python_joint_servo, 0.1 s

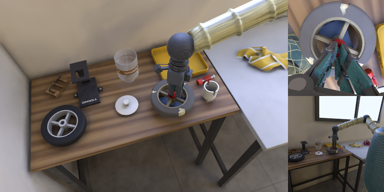R joints 129 49 49 118 108 71 35, 644 -231 900, 0 1 -100, 37 -93 -1, 8. Torso joints 519. Camera 349 189 1612, 43 -37 -82, -71 -70 -6
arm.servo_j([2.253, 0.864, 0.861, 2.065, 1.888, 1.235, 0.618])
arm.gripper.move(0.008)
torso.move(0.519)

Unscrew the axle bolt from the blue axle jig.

arm.servo_j([2.218, 0.890, 0.905, 2.060, 1.872, 1.270, 0.170])
arm.gripper.move(0.000)
